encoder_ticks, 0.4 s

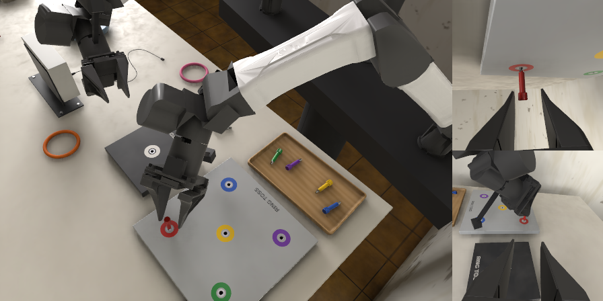R joints 7 66 41 46 24 113, 613 -61 967, 8 93 -36, 99 -5 10, 36. L joints 23 52 68 24 135 46, 622 164 857, 65 49 -58, -61 79 -2, 36. Camera 687 411 1406, -34 -48 -81, -85 53 4
2125,2795,2518,2569,2323,3339,36,2314,2638,2827,2326,3586,2574,36

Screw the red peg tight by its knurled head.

2125,2796,2513,2570,2323,3339,36,2321,2676,2746,2408,3607,2646,6
